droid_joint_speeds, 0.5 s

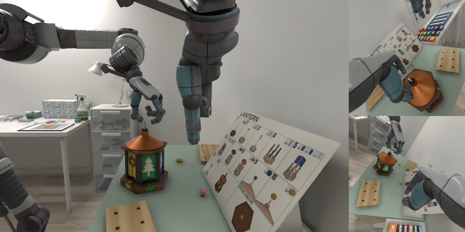R joints 111 64 -102 83 127 -64 -67, 718 -401 285, 1 0 -100, 26 97 0, 3, tips 22 41 153, 24 75 155, 9 54 93. L joints 115 30 -114 119 48 -55 77, 609 -65 222, -1 -1 -100, -87 49 0, 19, tips 24 -30 133, 25 -86 135, 9 -55 93. Torso joints 522. Base. Camera 657 -726 371, 7 98 -18, 100 -7 2

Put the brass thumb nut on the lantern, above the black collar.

[0.00, 0.00, 0.00, 0.00, 0.00, 0.00, 0.00, 0.97, 0.000, 0.000, 0.000, 0.000, 0.000, 0.000, 0.000, 0.000, 0.000, 0.03, 0.03, -0.01, -0.01, 0.04, 0.03, -0.05, 0.84, 0.000, 0.000, 0.000, 0.000, 0.000, 0.000, 0.000, 0.000, 0.000, 0.000, 0.000, 0.000, 0.000]
